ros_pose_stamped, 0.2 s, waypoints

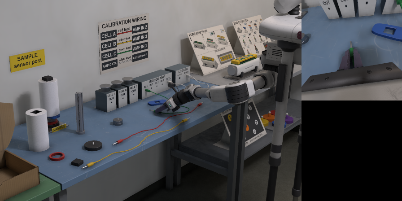R 732 294 866, 78 25 -57, 30 -95 0, 12. Base. Camera -752 2062 1759, 62 -71 -34, -76 -66 0
pose: {position: {x: 0.7319, y: 0.2944, z: 0.8665}, orientation: {x: -0.875, y: -0.134, z: -0.459, w: 0.070}}
gripper: {position: 0.0124}
base: {forward: 0.0000, left: 0.0000, turn_left: 0.000}

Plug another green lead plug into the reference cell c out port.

pose: {position: {x: 0.7525, y: 0.2859, z: 0.9065}, orientation: {x: -0.882, y: -0.081, z: -0.463, w: 0.042}}
gripper: {position: 0.0002}
base: {forward: 0.0001, left: -0.0003, turn_left: 0.000}
